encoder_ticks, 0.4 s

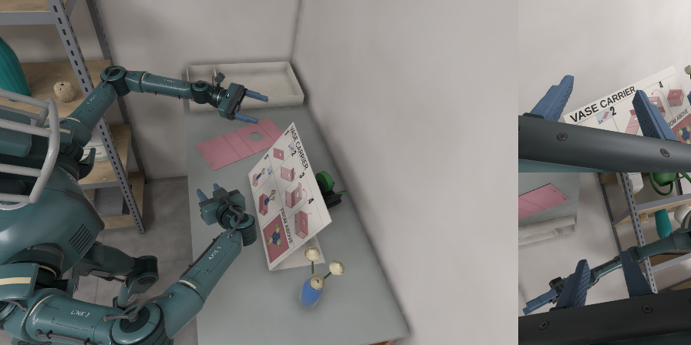R joints 113 29 -116 84 5 59 92, 455 29 276, -31 88 -35, -95 -31 6, 40. L joints 109 64 -105 91 4 9 74, 646 267 360, 82 -57 2, -53 -77 -36, 76. Torso joints 374. Base. Camera 431 -556 1018, 18 64 -75, 98 -20 6
3338,2377,724,3009,2105,2718,3100,40,3288,2776,850,3084,2093,2145,2886,76,374,0,0,2048

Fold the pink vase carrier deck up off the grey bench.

3338,2376,724,3008,2105,2718,3101,40,3287,2776,852,3083,2093,2147,2885,76,374,8,25,2040
